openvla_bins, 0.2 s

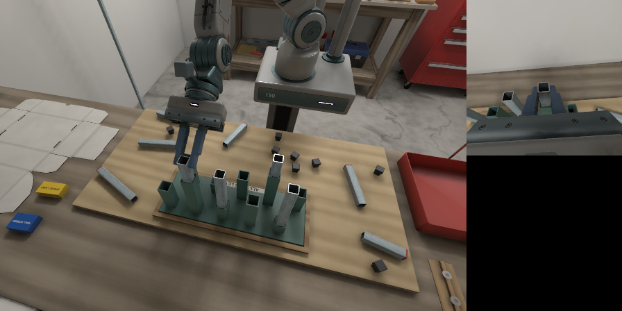R -93 11 428, -20 97 -12, -97 -19 15, 19. Base. Camera 559, -1 -63 -77

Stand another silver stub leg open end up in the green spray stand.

128 135 136 128 128 128 0 128 128 128
